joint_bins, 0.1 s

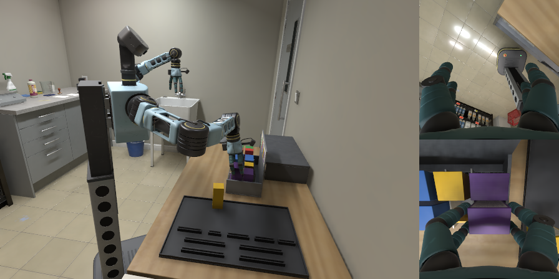R joints 69 74 -74 117 -110 86 -12, 453 -335 966, 18 -12 -98, -56 -83 0, 57, tips 18 -36 131, 19 37 131, -19 37 131, -19 -36 131. L joints 146 73 -114 105 -66 115 -56, 381 359 1220, 0 0 -100, 0 -100 0, 112, tips 19 66 131, 19 -66 131, -19 -66 131, -19 66 131. Torso joints 733. Base. Camera -73 -1109 1431, 41 85 -34, 90 -42 4

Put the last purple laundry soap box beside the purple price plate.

126 128 127 128 126 125 128 97 128 128 128 128 128 128 128 128 128 128 128 128 128 128 128 128 128 128 128 255 128 128 128 128 128 128 128 128 128 128 128 128 128 128 128 128
